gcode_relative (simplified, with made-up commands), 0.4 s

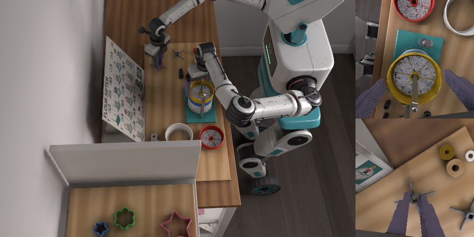R 601 -176 43, 0 0 -100, -64 -77 0, 19. L 415 48 146, 0 0 -100, 94 33 0, 120. Base. Camera 602 1020 1569, -5 -50 -86, -100 5 2

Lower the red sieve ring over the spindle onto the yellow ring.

T1 G91 G1 X-0.5 Y1.2 Z78.5 A0.0 B0.0 C0.0 S0.5
T2 G91 G1 X-4.2 Y21.9 Z30.1 A0.0 B0.0 C0.0 S128.0
